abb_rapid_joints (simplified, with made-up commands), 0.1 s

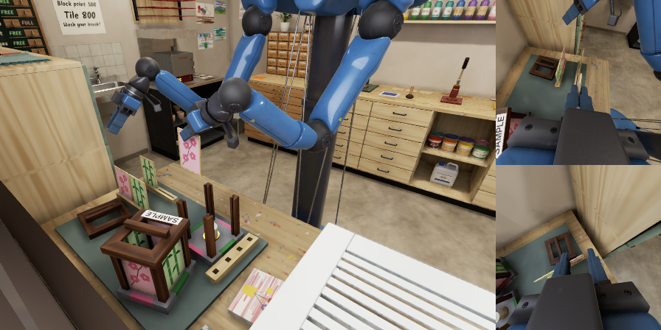R joints 21 21 113 0 -94 0, 607 -416 278, 60 -23 -77, -35 -94 0, 35. L joints -19 29 98 49 -98 -51, 543 -118 307, 2 -79 -61, -100 -1 -3, 6. Torso joints 716. Base. Camera 979 434 590, -69 -53 -49, -61 79 0
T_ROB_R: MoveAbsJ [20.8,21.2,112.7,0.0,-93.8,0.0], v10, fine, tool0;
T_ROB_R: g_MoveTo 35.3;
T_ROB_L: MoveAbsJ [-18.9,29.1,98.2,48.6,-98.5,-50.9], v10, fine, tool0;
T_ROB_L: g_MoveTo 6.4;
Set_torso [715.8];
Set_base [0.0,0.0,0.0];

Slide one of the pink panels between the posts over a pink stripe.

T_ROB_R: MoveAbsJ [20.7,21.2,112.7,0.0,-93.9,0.0], v10, fine, tool0;
T_ROB_L: MoveAbsJ [-12.3,29.1,101.3,53.7,-104.5,-51.4], v400, fine, tool0;
T_ROB_L: g_MoveTo 0.2;
